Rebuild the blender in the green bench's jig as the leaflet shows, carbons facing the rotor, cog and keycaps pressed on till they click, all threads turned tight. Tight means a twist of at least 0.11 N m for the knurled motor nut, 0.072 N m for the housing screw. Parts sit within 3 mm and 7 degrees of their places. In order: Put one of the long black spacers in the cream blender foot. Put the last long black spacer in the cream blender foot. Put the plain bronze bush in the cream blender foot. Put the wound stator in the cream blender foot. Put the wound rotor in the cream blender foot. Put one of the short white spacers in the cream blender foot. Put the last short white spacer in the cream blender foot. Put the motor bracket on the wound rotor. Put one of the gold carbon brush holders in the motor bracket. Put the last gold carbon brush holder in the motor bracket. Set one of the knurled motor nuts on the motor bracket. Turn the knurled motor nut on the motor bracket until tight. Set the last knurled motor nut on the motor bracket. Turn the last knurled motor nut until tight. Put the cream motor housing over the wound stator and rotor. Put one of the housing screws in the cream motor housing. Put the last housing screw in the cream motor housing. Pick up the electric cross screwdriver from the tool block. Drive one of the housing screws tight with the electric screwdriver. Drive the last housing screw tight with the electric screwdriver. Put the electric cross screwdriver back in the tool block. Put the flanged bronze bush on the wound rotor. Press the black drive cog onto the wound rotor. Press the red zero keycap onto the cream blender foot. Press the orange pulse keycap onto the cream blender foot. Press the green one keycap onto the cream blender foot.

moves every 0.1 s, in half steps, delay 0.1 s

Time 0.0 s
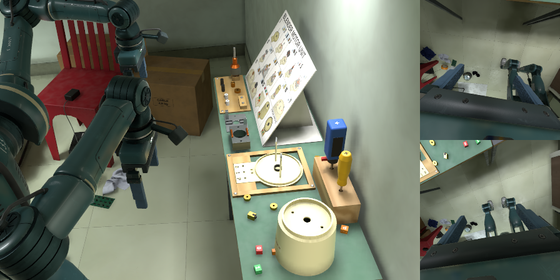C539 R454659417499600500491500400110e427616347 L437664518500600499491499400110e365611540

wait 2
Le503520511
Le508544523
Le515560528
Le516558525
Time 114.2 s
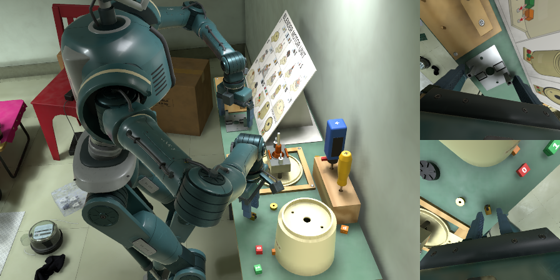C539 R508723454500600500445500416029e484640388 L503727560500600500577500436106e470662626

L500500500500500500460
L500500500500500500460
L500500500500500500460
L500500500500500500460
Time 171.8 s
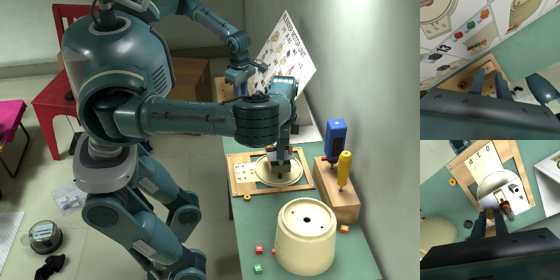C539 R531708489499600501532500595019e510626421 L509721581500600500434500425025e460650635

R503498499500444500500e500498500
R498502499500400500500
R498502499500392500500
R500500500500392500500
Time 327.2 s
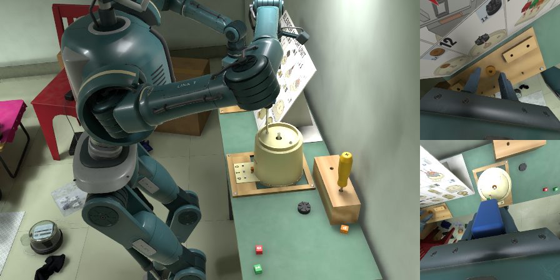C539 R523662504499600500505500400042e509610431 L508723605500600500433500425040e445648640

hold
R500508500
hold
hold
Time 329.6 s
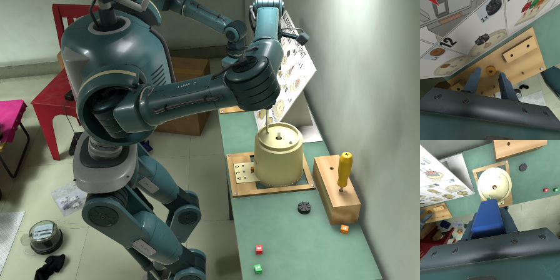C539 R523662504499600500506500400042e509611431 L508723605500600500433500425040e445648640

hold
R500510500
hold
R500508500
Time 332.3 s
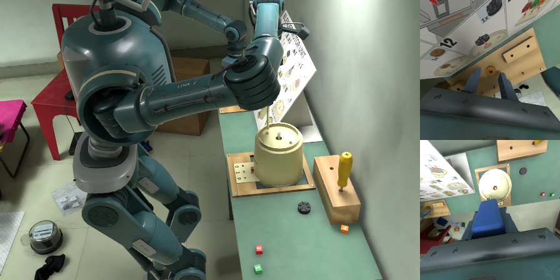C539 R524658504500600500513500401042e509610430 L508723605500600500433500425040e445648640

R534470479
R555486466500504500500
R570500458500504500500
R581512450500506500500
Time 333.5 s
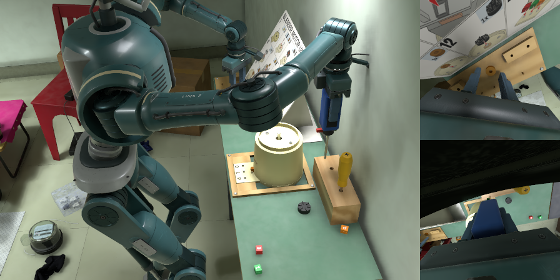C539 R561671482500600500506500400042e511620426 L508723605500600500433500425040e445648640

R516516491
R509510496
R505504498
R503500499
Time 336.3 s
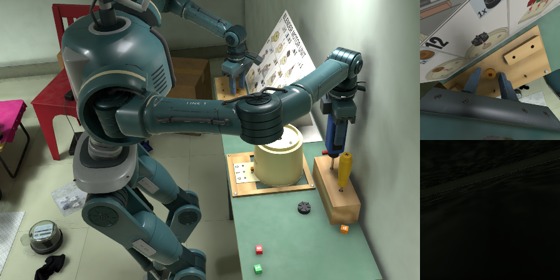C539 R565689480500600500504500400042e512628426 L507727604500600500433500425040e446649640

R500516500
R500510500
R500504500
hold
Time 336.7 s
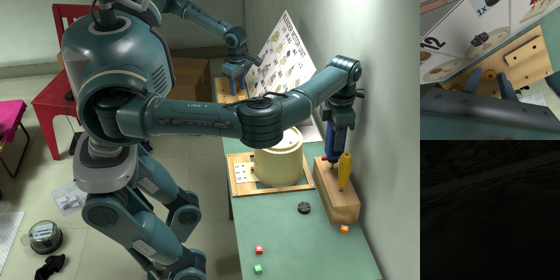C539 R565693480500600500505500400042e512631426 L508728605500600500433500425040e446650640

hold
L500500500501498498460
hold
L500500500500500500500
hold
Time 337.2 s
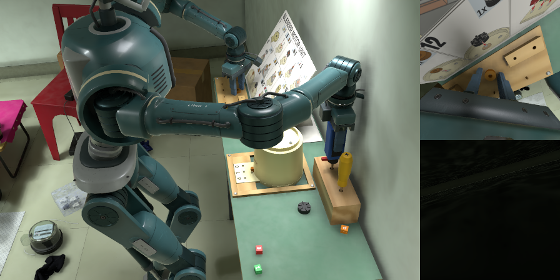C539 R565693480500600500505500400042e512631426 L508728604501600500434501425025e446650640

hold
hold
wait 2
R500500500500500500515
hold
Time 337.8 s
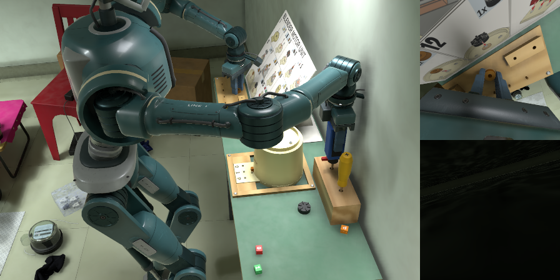C539 R565693480500600500505500400042e512631426 L508728605500600500434500425023e446650640

hold
hold
hold
hold
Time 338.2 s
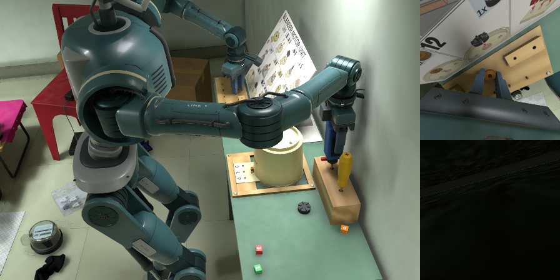C539 R565693480500600500505500400057e512631426 L508728605500600500434500425023e446650640

R498494499 L498494499
R498482499 L499484497
R500460500 L504470488
R499440502 L506458476
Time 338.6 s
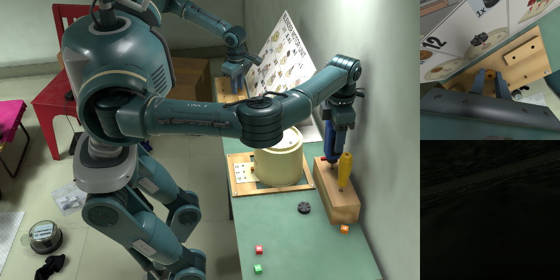C539 R565691480500600500505500400057e512630426 L508727604500600500434500425023e446649640

R497424501 L512454452e528494494
R494416499 L519456426
R483428498 L524462408
R467450494e486468479 L524464399
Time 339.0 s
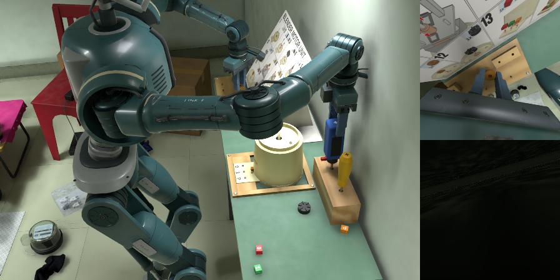C539 R564676480500600500505500400057e511624426 L510718595500600500434500425023e451649639

R452482488500500500493 L525464398
R445514480 L525464398
R448546475 L526464396498498499500
R455576469 L526466396
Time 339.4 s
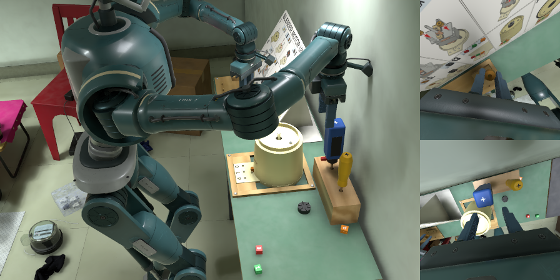C539 R555671478501600500505500400050e508620419 L515710574500600501433500425023e467653631

R461592466 L525466398
R466598462 L525464398e579496429
R472598458 L525464398e575490422
R477602454 L523464397
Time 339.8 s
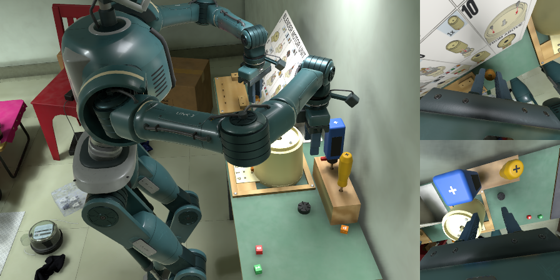C539 R546691470500600500505500400050e502630407 L521702550500600500434500425023e488654613

R483600455 L524464395
R488598458 L526464396
R491588466500498500500e490532488 L525464398
R496574478e496522495 L525466398
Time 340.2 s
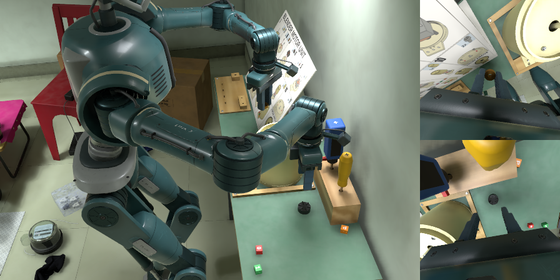C539 R543709462500600500505500400050e499637402 L526696531500600500434500425023e498652599

R499554488 L524468399
R500538496 L524472399
R500522500 L521482409
R500514500 L516496427
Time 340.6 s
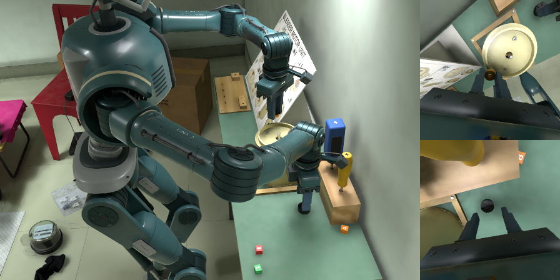C539 R542722458500600500506500400050e499641402 L531689510500600501434500425023e505648578

R500508500 L514506448
L509510466
R500500500 L507508479
L502506488
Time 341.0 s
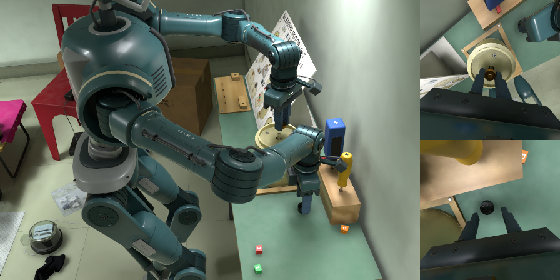C539 R542724458500600500506500400050e499642402 L534689497500600500434500425023e507647565

L501504494
hold
hold
hold
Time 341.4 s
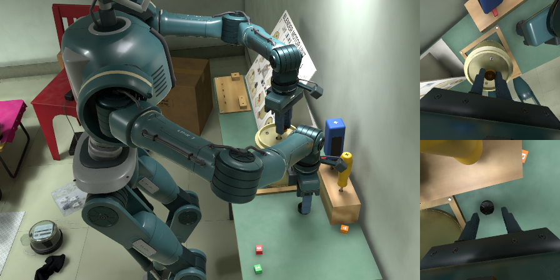C539 R542724458500600500506500400050e499642402 L534690496500600500434500425023e507647564

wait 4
R503506504 L494502506
R505514507 L489504512
R507522508 L486508513
R506526506 L491510509501500503500e500500509
R504524502 L495510504
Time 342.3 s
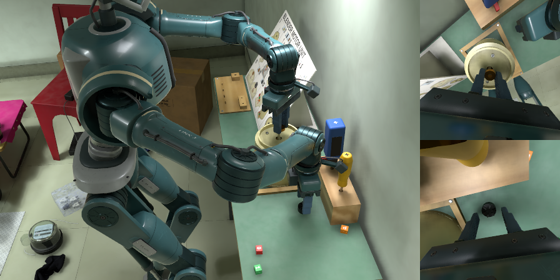C539 R543726460500600500506500400050e500643404 L532691498501600500434500425023e506648567

R502518501 L499508502
R500512500498500499500
R500508500
hold
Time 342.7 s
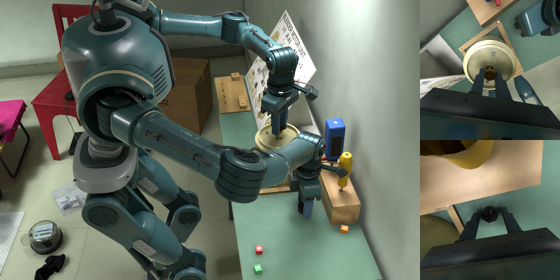C539 R544730460500600500506500400050e501645405 L532693498499600500434500425023e506649568

hold
R499500502500500500460
R499500502500500500460
R500500500500500500460
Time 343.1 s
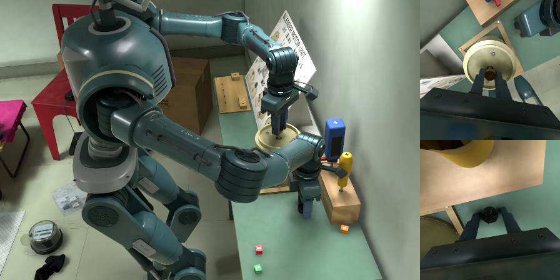C539 R544731460500600500506500400044e501645406 L532693498499600500434500425023e506649568

R500500500500500500465
hold
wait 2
L500502500
L500502500498502499500
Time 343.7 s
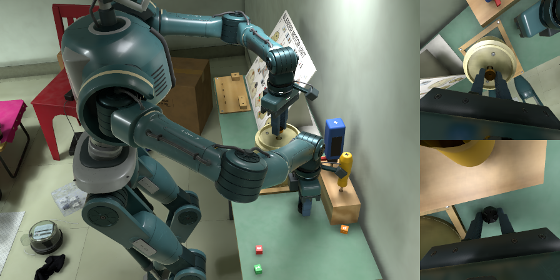C539 R544731460500600500506500400033e501645406 L532693498499600500434500425023e506649568

L500504500
L500504500500500500500
L500506500
L500506500
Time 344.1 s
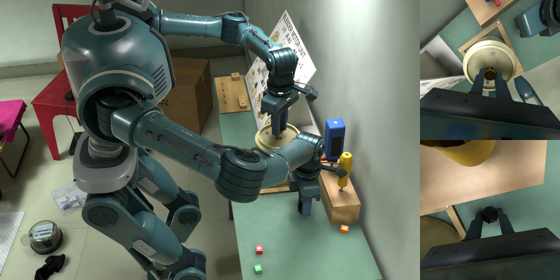C539 R544731460500600500506500400033e501645406 L532693498500600500433500425023e506649568

hold
L499506502
L500508500
L500510500
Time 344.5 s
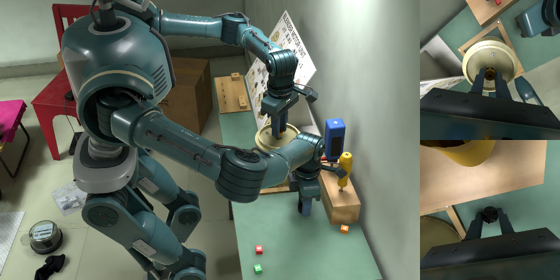C539 R544731460500600500506500400033e501645406 L532695498500600500434500425023e506650568

L500510500
L500510500
L500508500
L500508500
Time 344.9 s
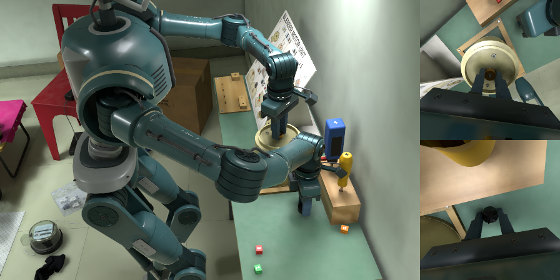C539 R544731460500600500506500400033e501645406 L532697498499600500434500425023e506651568

L499508502
L499506502
L500504500
hold
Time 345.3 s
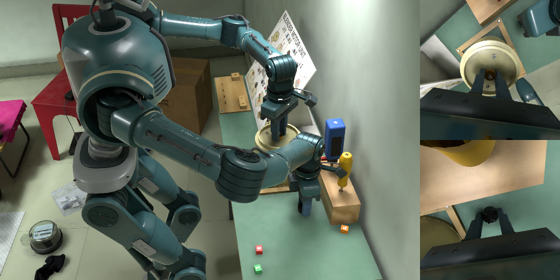C539 R544731460500600500506500400033e501645406 L532698499500600500434500425023e506652568

L499502497
L501502498
hold
L502504501
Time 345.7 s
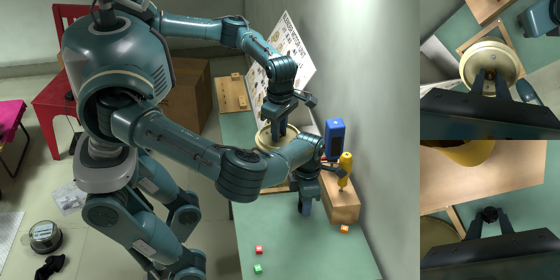C539 R544731460500600500506500400033e501645406 L532699498500600500434500425023e506652568

hold
L501504503
L499502502
L499504502
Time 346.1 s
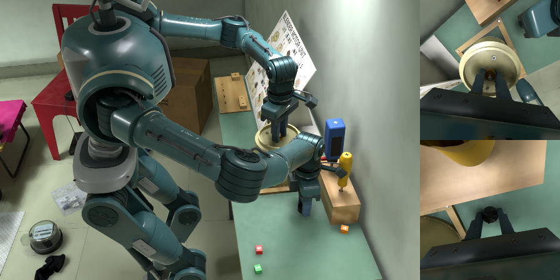C539 R544731460500600500506500400033e501645406 L532699498500600500434499425023e506652568

hold
hold
L500500500
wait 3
L500500500500500500510
L500500500500500500508
hold
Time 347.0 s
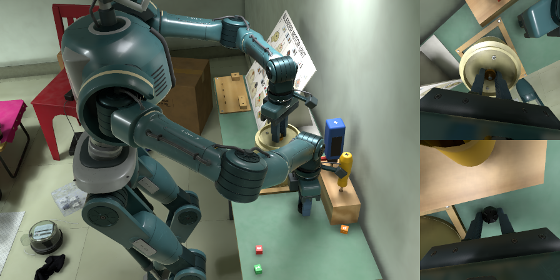C539 R544731460500600500506500400033e501645406 L532699498500600500434500425027e506652568

hold
R500496500 L500496500
R498484504 L499488502
R497468510 L498474504
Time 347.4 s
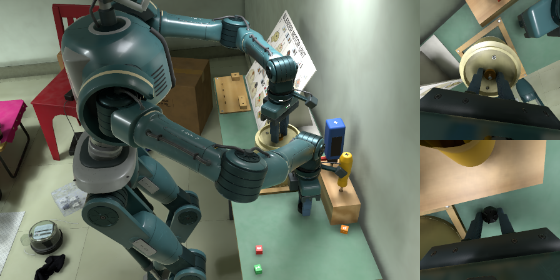C539 R544730460500600500506500400033e501645406 L532699498499600500434500425031e506652568

R497448519502502501500 L496460512
R495428527 L494454524500500500519
R494412533500504500500 L489462546
R491400538 L484474569
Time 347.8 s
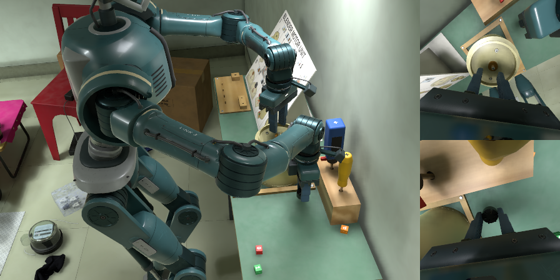C539 R543718464500600500505500400033e501641405 L531691502500600500433500425037e506649570

R489398542500504500500 L481484587500500500500e487480588
R489402546499504502500 L478490597e480474598
R487414554499504502500 L476490601500500500500e471482598
R486432565500506500500 L474492600e463494596
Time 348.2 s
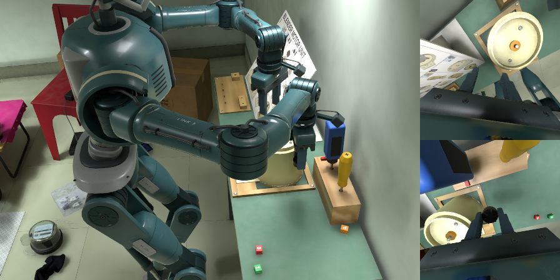C539 R541697473500600500502500400033e503632408 L526687520500600500434500425050e503645588

R482454581500508500500 L475494598
R480474589502508501500e530478563 L478498588
R484492577500506500500e525484559 L483506570
R487504559500504500500 L488512552
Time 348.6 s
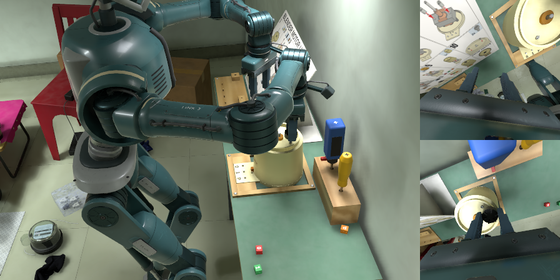C539 R537689490500600500497500400033e509627418 L521686540500600499433500425050e495645606

R491512538 L492512532
R495512522502502501500 L496508520
R498508512 L498506512
R500504509501502498500 L499504506
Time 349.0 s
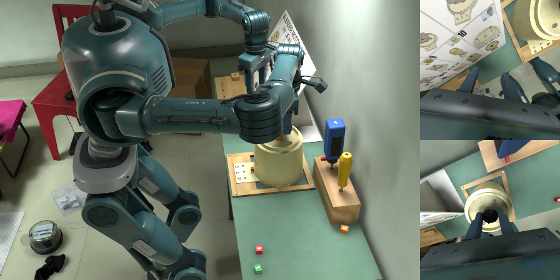C539 R535691497499600500494500400033e512627426 L520689546500600500433500425050e490646613

L499502502
hold
hold
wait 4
R489500503
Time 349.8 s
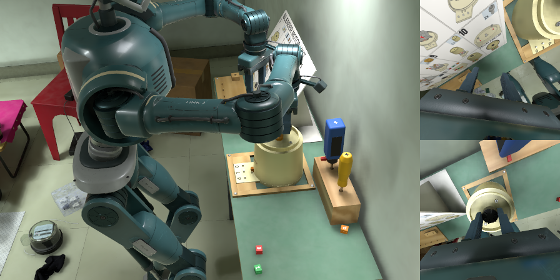C539 R535691498500600500494500400033e512627426 L519689547500600500433500425050e489646614

R479504505499498502500
R479508505
R484512505
R492512502
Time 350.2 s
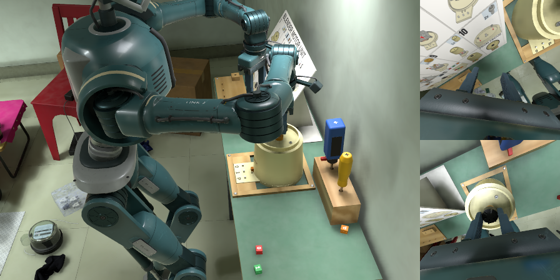C539 R532692498500600500495500400033e512627426 L519689547500600500433500425050e489646614

R496510500
R498506499
hold
hold
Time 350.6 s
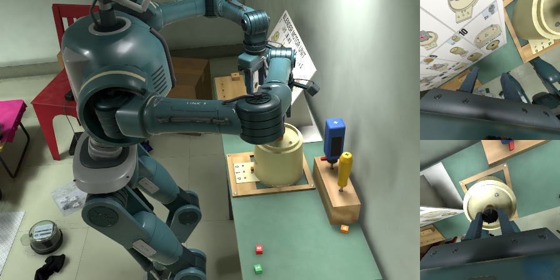C539 R531694499500600500495500400033e512628427 L520689547500600500433500425050e489646614

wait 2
R500500500502500501500
R500502500
R500504500
R502506501
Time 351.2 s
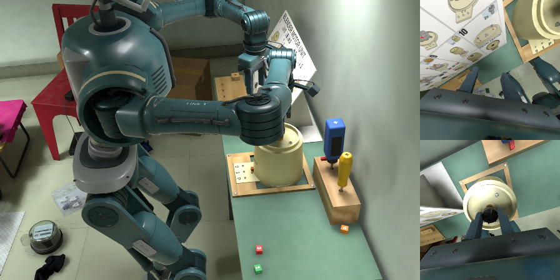C539 R531694499499600500495500400033e512628426 L520689547500600500433500425050e489646614

hold
R499504502
R499504502501500498500
R500506500
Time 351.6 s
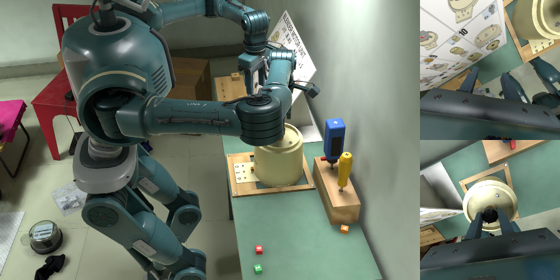C539 R531695499499600500495500400033e512629426 L520689547500600500433500425050e489646614

R500506500
R500508500
R500508500
R500508500
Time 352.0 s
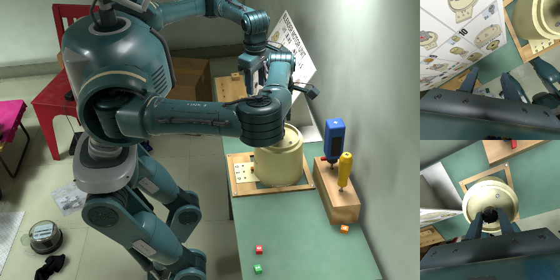C539 R531696499500600501495501400033e512630426 L520689547500600500433500425050e489646614

R500506500
R500506500
hold
R500500500
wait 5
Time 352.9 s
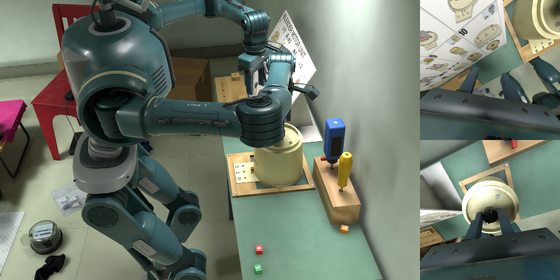C539 R531697499500600501495501400033e512630426 L519689547500600500433500425050e489646614

R498506499
R498510499
R500514500
R500520500
R500522500
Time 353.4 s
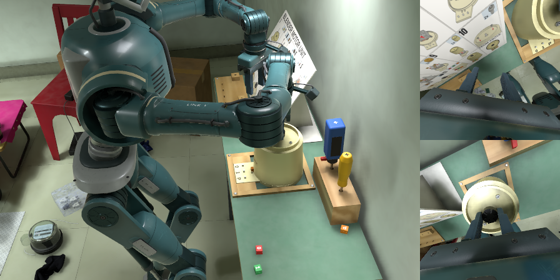C539 R531697499500600501495501400033e512630426 L519689547500600500433500425050e489646614

R498522499
R498522499
R498520499
R498512499
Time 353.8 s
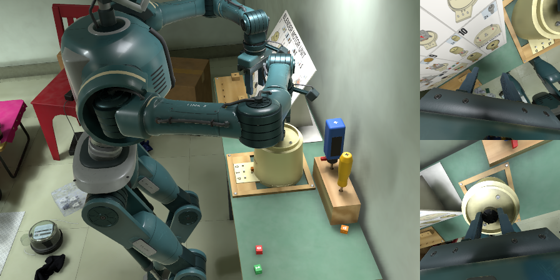C539 R531697499500600501494501400033e512630426 L519689547500600500433500425050e489646614

R498506499
R498498499
R498492499
hold
hold
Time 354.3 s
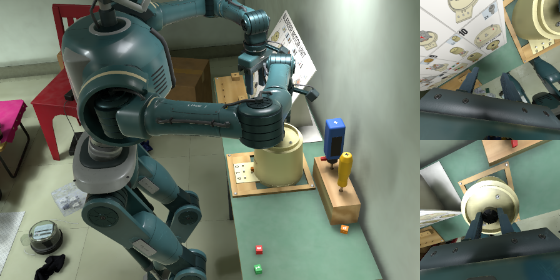C539 R531697499500600501495501400033e512630426 L520689547500600500433500425050e489646614

R500496500
hold
R500496500500500500510
R500496500500500500508
hold
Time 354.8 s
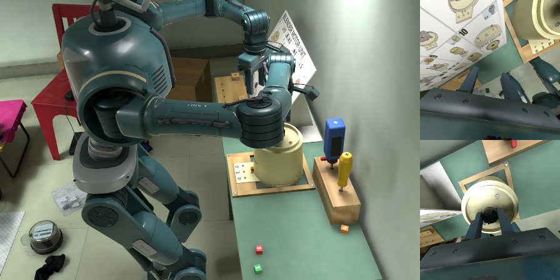C539 R531697499500600501495501400036e512630426 L520689547500600500433500425050e489646614

hold
R500500500
R498490499
R499476497
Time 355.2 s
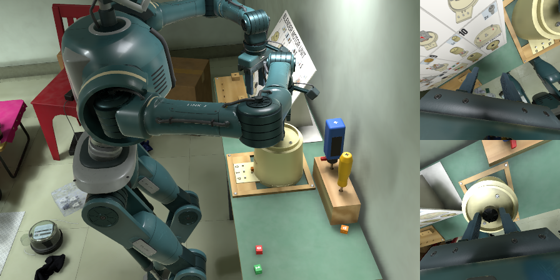C539 R531696499500600501495501400041e512630426 L520689547500600500433500425050e489646614

R496464491
R494460481499500497493
R488474462498500495500
R482494445499500493500
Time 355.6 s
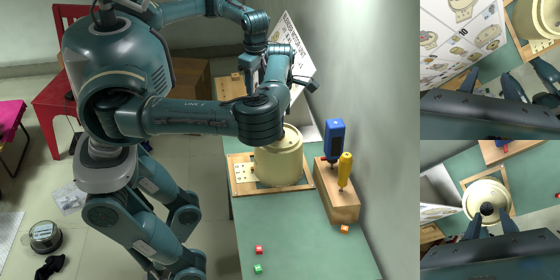C539 R530689496501600500495501400034e511627424 L520689547500600500433500425050e489646614

R475512423499498493500
R471524410500498491500
R469536404498498490500
R469544404498498490500e435516413
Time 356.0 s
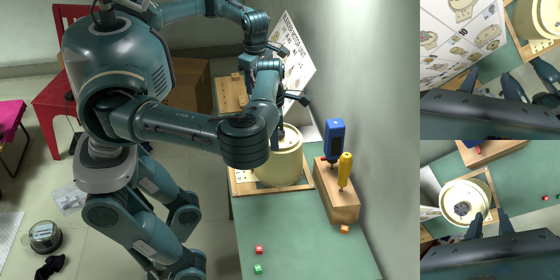C539 R524692479508600501496501400034e504627409 L520689547500600500433500425050e489646614

R471548410498498490500
R470552412498498490500
R470558412498498490500
R472558413498498490500
